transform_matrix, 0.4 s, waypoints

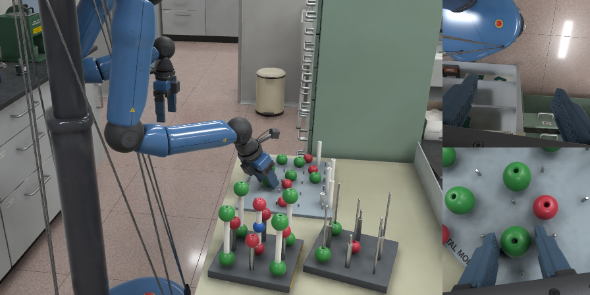R 428 -139 34, 49 19 -85, 36 -93 0, 47. L 196 216 148, 0 0 -100, 54 84 0, 94. Base. Camera -114 -1432 761, 27 87 -41, 96 -29 0
right matrix: 0.792 0.363 0.491 0.428 0.307 -0.932 0.192 -0.139 0.528 -0.001 -0.849 0.034; gripper: 0.047
left matrix: -0.844 0.537 0.000 0.196 0.537 0.844 -0.002 0.216 -0.001 -0.001 -1.000 0.148; gripper: 0.094
base: 0.000 0.000 0.000

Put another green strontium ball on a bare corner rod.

right matrix: 0.785 0.371 0.497 0.428 0.315 -0.929 0.196 -0.139 0.534 0.002 -0.846 0.032; gripper: 0.031
left matrix: -0.844 0.536 0.001 0.195 0.536 0.844 -0.002 0.216 -0.002 -0.001 -1.000 0.148
base: -0.001 0.001 0.000
